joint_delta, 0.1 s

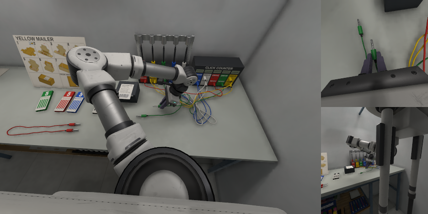R joints -44 107 106 119 88 97 11, 641 20 51, -6 48 -87, 99 12 0, 14. Torso joints 602. Base. Head 4 54. Camera 243 5 584, 59 4 -81, 6 -100 0

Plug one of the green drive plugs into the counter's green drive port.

R496541448505450529521487 B500500500 E499500
